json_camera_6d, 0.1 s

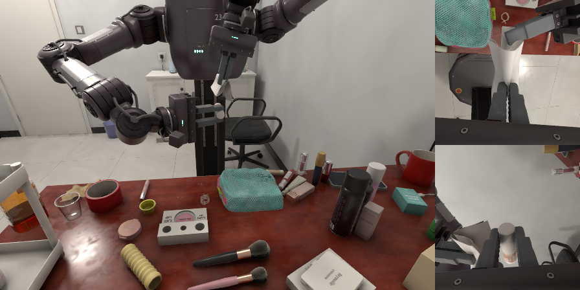R 1 -80 554, 86 -20 46, -3 89 45, 20. L 14 -173 582, -24 88 42, -97 -18 -18, 3. Base. Camera 428, -1 -89 -45
{"right": {"position": [0.001, -0.080, 0.554], "rotation": [0.502, 0.400, -0.766, -0.030, 0.894, 0.447], "gripper": 0.020}, "left": {"position": [0.014, -0.173, 0.582], "rotation": [0.086, 0.450, -0.889, -0.967, -0.177, -0.183], "gripper": 0.003}, "base": [0.000, 0.000, 0.000]}

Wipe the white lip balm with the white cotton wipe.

{"right": {"position": [0.000, -0.080, 0.554], "rotation": [0.492, 0.404, -0.771, -0.031, 0.893, 0.449], "gripper": 0.000}, "left": {"position": [0.008, -0.148, 0.594], "rotation": [0.086, 0.449, -0.889, -0.967, -0.178, -0.183], "gripper": 0.006}, "base": [0.000, 0.000, 0.000]}
